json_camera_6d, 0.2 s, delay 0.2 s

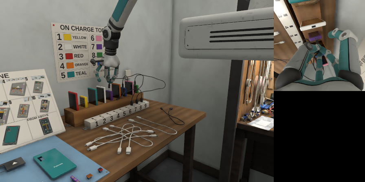R -153 -58 1007, -11 89 44, 27 -39 88, 0, tips 0 -5 143, 48 -16 147, 4 6 143, -7 10 146, -10 -1 147. Base. Camera 354, -1 -97 -23
{"arm": {"position": [-0.153, -0.058, 1.007], "rotation": [-0.955, -0.220, 0.200, 0.275, -0.395, 0.877], "gripper": 0.000, "thumb": [0.000, -0.005, 0.143], "index": [0.048, -0.016, 0.147], "middle": [0.004, 0.006, 0.143], "ring": [-0.007, 0.010, 0.146], "little": [-0.010, -0.001, 0.147]}, "base": [0.000, 0.000, 0.000]}

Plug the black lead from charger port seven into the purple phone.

{"arm": {"position": [-0.150, -0.054, 1.012], "rotation": [-0.955, -0.221, 0.200, 0.275, -0.395, 0.877], "gripper": 0.000, "thumb": [0.000, 0.009, 0.134], "index": [0.048, -0.015, 0.146], "middle": [-0.003, -0.004, 0.134], "ring": [0.002, -0.001, 0.138], "little": [0.004, 0.001, 0.139]}, "base": [0.000, 0.000, 0.000]}
